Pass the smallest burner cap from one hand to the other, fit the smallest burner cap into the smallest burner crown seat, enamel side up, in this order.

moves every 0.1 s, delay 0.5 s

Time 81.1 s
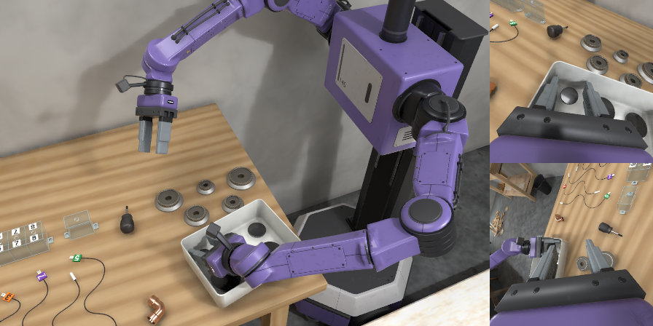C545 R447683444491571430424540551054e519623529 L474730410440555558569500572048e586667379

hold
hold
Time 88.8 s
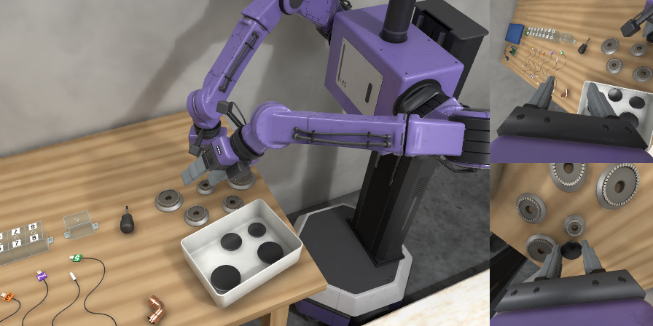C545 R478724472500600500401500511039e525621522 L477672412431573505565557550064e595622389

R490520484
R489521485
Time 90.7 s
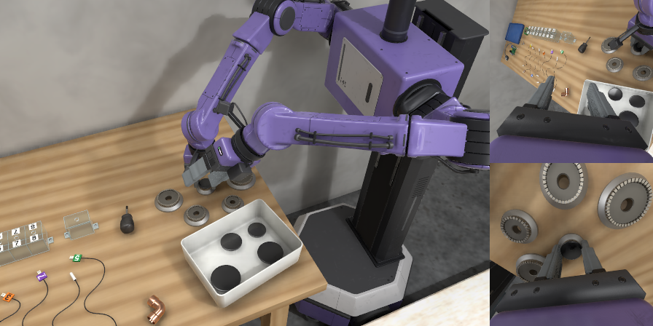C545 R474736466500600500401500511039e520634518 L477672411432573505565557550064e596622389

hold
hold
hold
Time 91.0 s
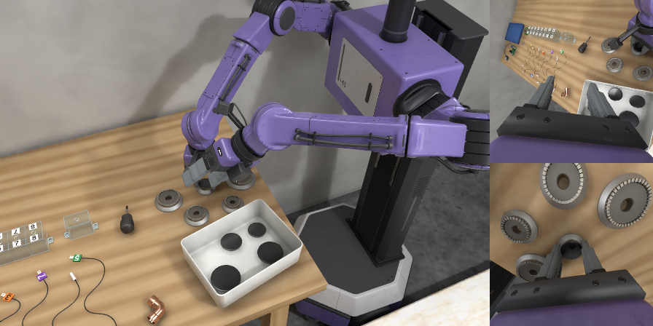C545 R474736466500600500401500511039e520634518 L477672411432573505565557550064e596622389

R501492501499500501500
R502482502498500502500
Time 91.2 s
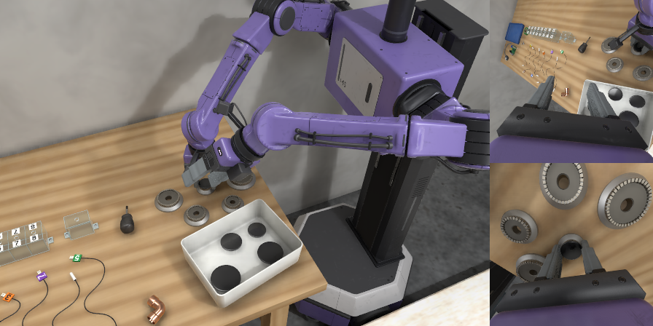C545 R474736466500600500401500511047e520634518 L477672411432573505565557550064e596622389

R504473505494500506500
R508468508489500510500
R510468511486500513500
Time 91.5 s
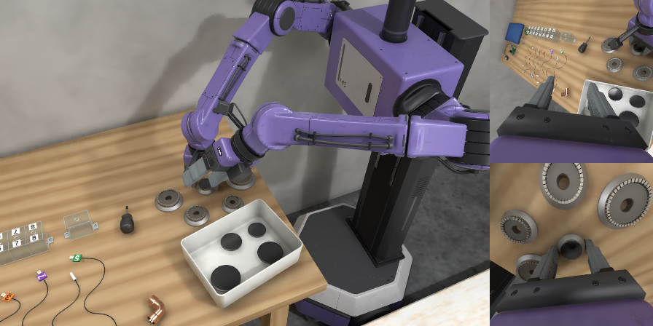C545 R474736466500600500401500511054e520634518 L477672411432573505565557550064e596622389

R511468512485500514500
R510473511487500513500
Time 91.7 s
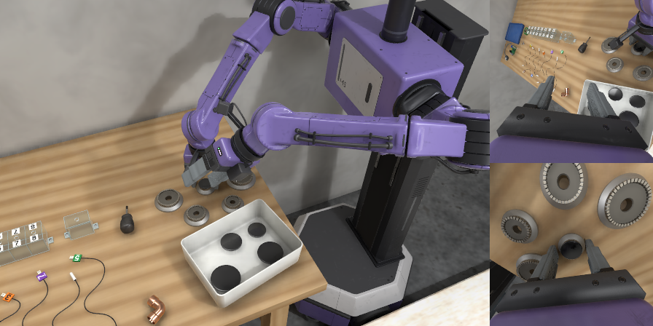C545 R474735466500600500401500511054e520634518 L477672411432573505565557550064e596622389

R508478509489500510500
R506486506493500507500
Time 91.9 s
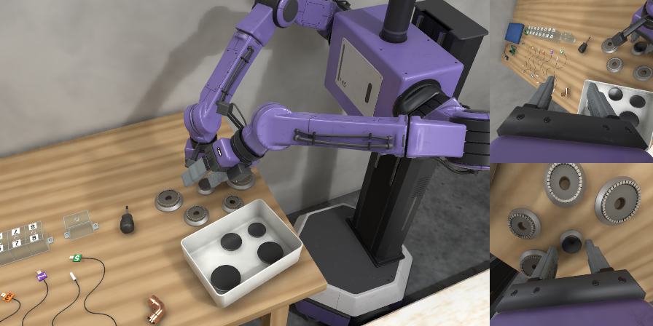C545 R475730467496600497401496511054e522629520 L477672411432573505565557550064e596622389

R503493503496500503500
hold
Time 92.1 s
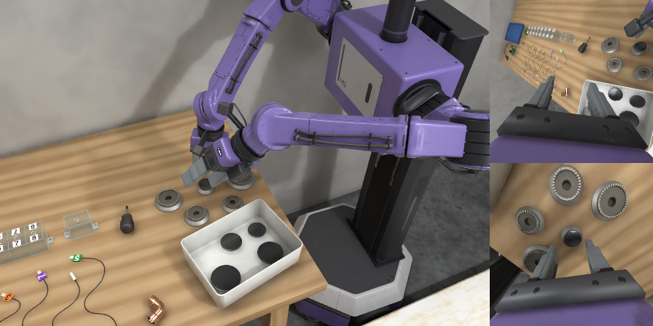C545 R476725469488599488401489512054e526620523 L477672411432573505565557550064e596622389

hold
hold
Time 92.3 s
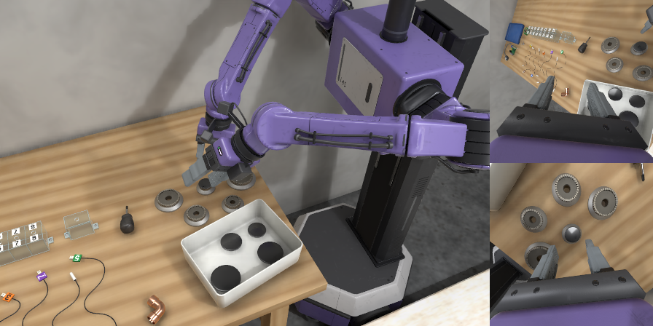C545 R478720471480596480402482513054e531613527 L477672412432573505565557550064e596622389

hold
hold
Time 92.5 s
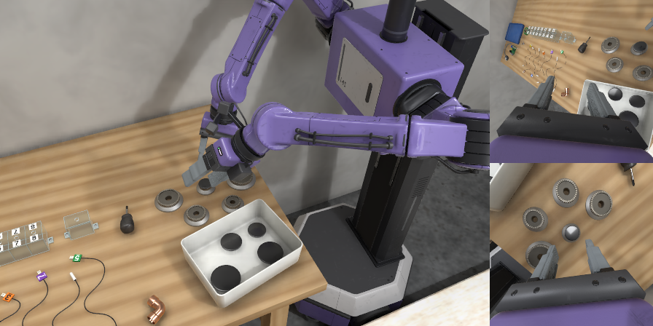C545 R479718472476594476403479514054e534609529 L477672411432573505565557550064e596622389

hold
hold
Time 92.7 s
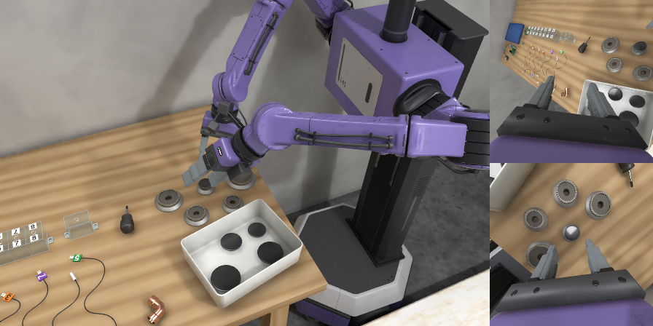C545 R479717472476594475403479514054e534608530 L477672411432573505565557550064e596622389

hold
hold
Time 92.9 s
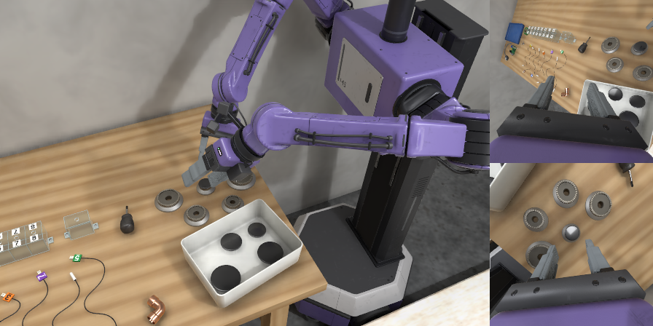C545 R479718472476594476403479513054e534608530 L477672411432573505565557550064e596622389

hold
hold
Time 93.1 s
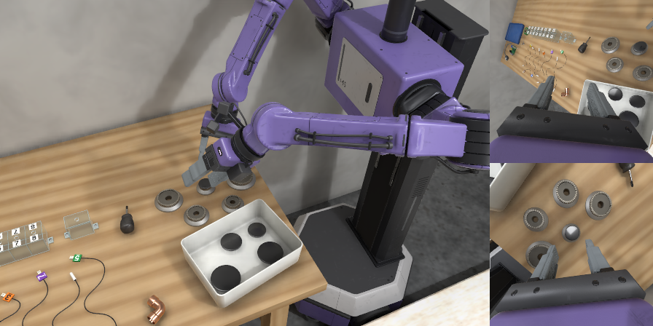C545 R479717472476594476403479514054e534608530 L477672411432573505565557550064e596622389

hold
hold
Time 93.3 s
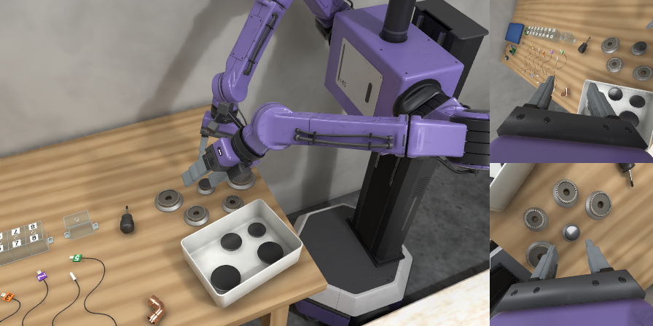C545 R479717472476594476403479514054e534608530 L477672411432573505565557550064e596622389

hold
hold
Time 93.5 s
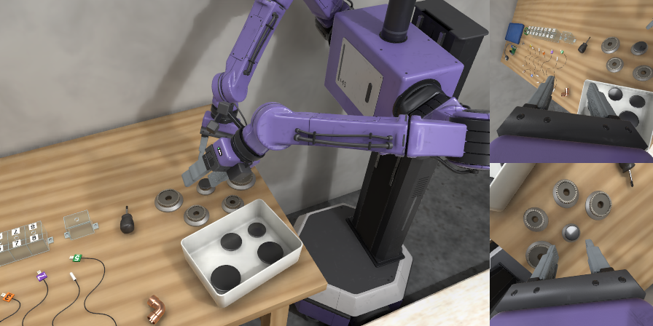C545 R479717472476594476403479514054e534608530 L477672411432573505565557550064e596622389

done
